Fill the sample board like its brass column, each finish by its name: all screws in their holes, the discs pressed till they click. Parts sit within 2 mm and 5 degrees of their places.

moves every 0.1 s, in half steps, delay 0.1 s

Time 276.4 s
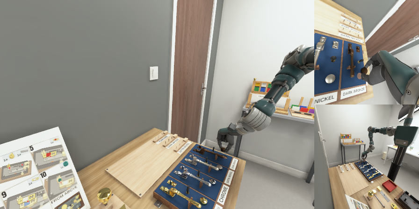C518 R585606401499600501462499592009t515530624i516564625m507545563r490542556l478542551e648500402

R500524497
hold
hold
hold
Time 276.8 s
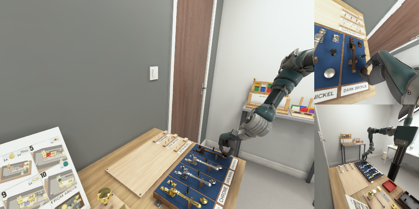C518 R585611401500600500461500592009t515530624i516564625m507545563r490542556l478542551e647503402

R503506497
R503512497
R500512497
R499506498
R500504497
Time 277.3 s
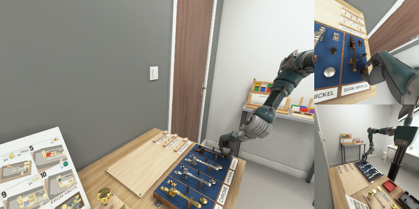C518 R586613401500600500461500592009t515530624i516564625m507545563r490542556l478542551e646504402

R500504497
hold
hold
Rt501508498i501493498r500501500
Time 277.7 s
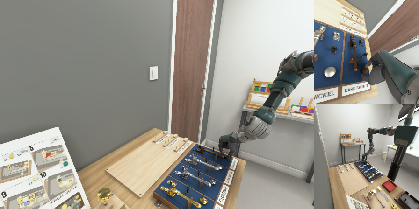C518 R586613401500600500461500592009t515530624i516564625m507545563r490542556l478542551e646505403

Rt500503499i500498499
Rt500499500i500501500r500499500
Rt500499500i500501500r500499500
Rt500498500i500502500
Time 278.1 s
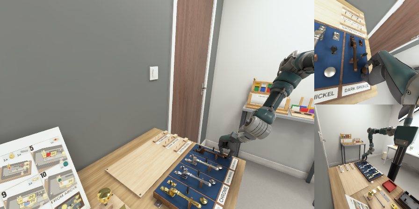C518 R586613401500600500461500592011t515529624i516565625m507545563r490542556l478542550e646505403

Rt500497500i500502500
Rt500496500i500503500
R500500497i500501500
Rt500497500
hold
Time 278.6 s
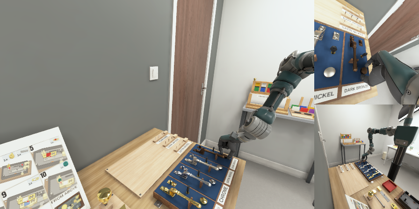C518 R586613401500600500461500592017t515525624i516568625m507545563r490542556l478542550e646505403

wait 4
R500502497
hold
hold
R500488497t501500500
R497476500
R491476515t500499500i500501500m500499504r500499502l500500502
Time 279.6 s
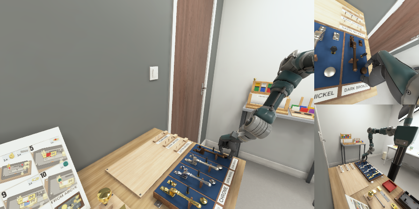C518 R585611401500600500461500592017t515524624i516568625m507545563r490542556l478542550e646503402

R486486527i500502501m500498507r500499506l500499503
R486498527m500498508r500499505l501498506
R490508519m499500506l500499503
R495514507501500502500m499501504r500500502l501498503
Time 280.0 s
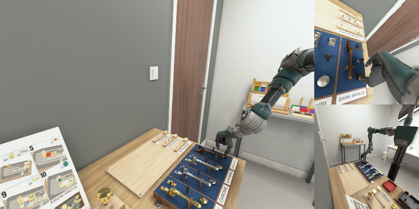C518 R583611407500600500461500592018t515524624i516570626m507543571r490540561l478540555e646502402

R499514498m500500502r500500502l501499503
R502520496i499500500m500500502r500500502l501499503
R502526499t501500501r500500502
R503530500r500500502l500500501
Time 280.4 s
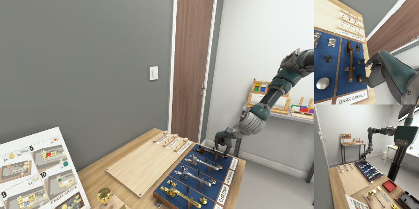C518 R582611406499600500461500592018t513523623i515570626m506543574r490540564l479539558e646503403

R504534502t503500502
R504534502r500500501
hold
Rt504499502
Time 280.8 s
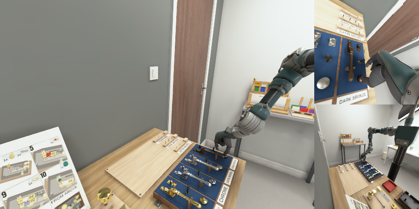C518 R582611407499600499461501592018t513523624i515570626m506543574r490540565l479539559e646503403

hold
Rt505500502
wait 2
R503526497t505501502
R503514497t506501502
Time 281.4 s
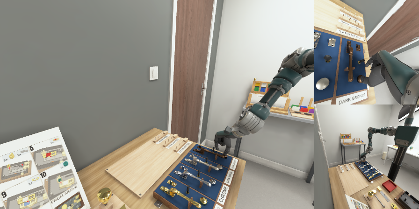C518 R582611407500600498461501592019t514523624i515570626m506543574r490540565l479539559e646503402

R503498497
R500482497
R498468494t502500500
R498462494t497500499
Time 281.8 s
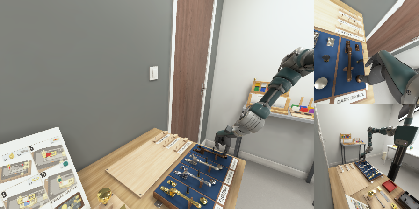C518 R583609407500600500461500592018t519524626i515570626m506543574r490540565l479539559e647500402

R501476494t496500498l500500501
hold
hold
hold
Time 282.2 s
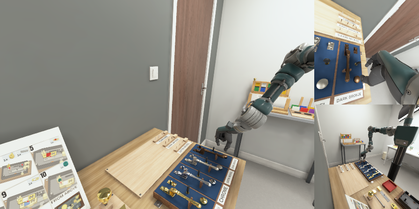C518 R583605407499600501461499592018t516524624i515570626m506543574r490540566l478539560e648498402

Ri500501500
Rt500496501i500506501
Rt499485502i499517502
Rt500473501i500527500
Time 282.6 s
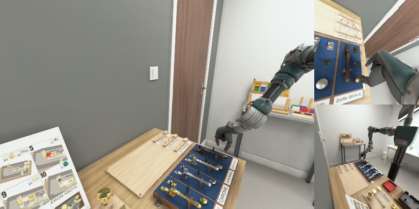C518 R583605407499600501461499592027t515519625i515578627m506543574r490540566l478539560e648498402

Rt500470498i500527497
Rt500479496i501518496
hold
Rt500496499
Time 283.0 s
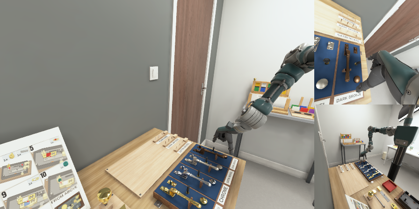C518 R583605407499600501461499592070t515490623i515605624m506543574r490540566l478539560e648498402

hold
hold
R491490502500498500500t500509501i500497501
R478482508500496500500t500512502i500492502
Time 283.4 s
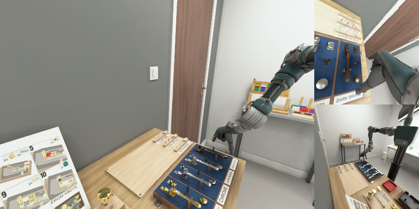C518 R582604407499600501461499592070t515490624i515605624m506543574r490540566l478539560e648498402

R459484516500494500500t500513501i500489502
R442494521502490499500t500510497i500488500
R426498530502486499500t500510491i500489494
R414500534500484497500t501512484i500490489
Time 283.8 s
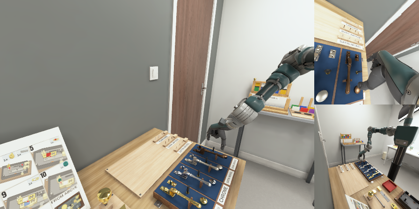C518 R571602412500600501455499589045t515506622i515589624m506543574r490540566l478539560e645502403

R407498538502484499500t501510485i501489483e457538514
R405498539502484499500t501510490i501490487e447538515
R404496540502484499500t501511496i501490493e446536513
R405498539502484499500t501511499i501490499e442534511
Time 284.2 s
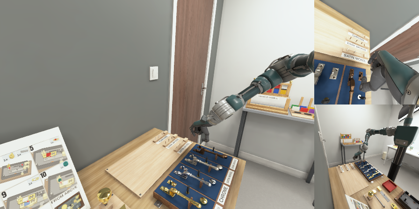C518 R551602421502600501444500583024t517520607i516575608m506543574r490540566l478539560e635510406

R405498539503484500500t501510500i501488500
R407498538503482500500i500495500
R407498538502482499500i501495500
R406498540502484499500i500499500
